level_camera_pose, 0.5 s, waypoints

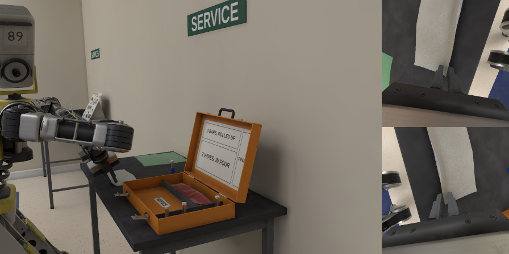R -330 429 1375, 22 88 42, 83 -40 40, 12. L -417 429 1555, 43 90 -2, -83 39 -40, 12. Base. Camera 450, 0 16 99, 100 3 0
R418607594522588542583460540012 L396607639543590498417539460012 B500500500

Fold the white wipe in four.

R412606591509593536587476542012 L390606636530595492412524458012
